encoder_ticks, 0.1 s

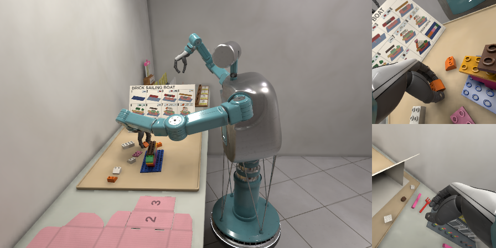R joints 131 70 -66 114 91 -110 49, 426 -349 324, -1 0 -100, 99 -14 -1, 16, tips 15 31 124, 21 63 125, 4 62 125. L joints 90 21 -68 48 108 -92 -85, 593 141 23, 0 -1 -100, 38 93 -1, 33, tips 16 -23 125, 21 -70 126, 4 -71 126. Torso joints 217. Base. Camera 241 1240 617, 10 -91 -40, -100 -8 -5
3540,2841,1301,3342,3085,793,2611,16,15,31,124,21,63,125,4,62,125,3070,2287,1271,2599,3271,996,1077,33,16,-23,125,21,-70,126,4,-71,126,217,0,0,2048

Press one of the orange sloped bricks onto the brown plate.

3539,2841,1301,3341,3085,794,2610,17,15,31,124,21,63,125,4,63,125,3069,2286,1271,2598,3270,998,1077,15,16,-28,125,21,-64,126,4,-65,126,217,0,0,2048
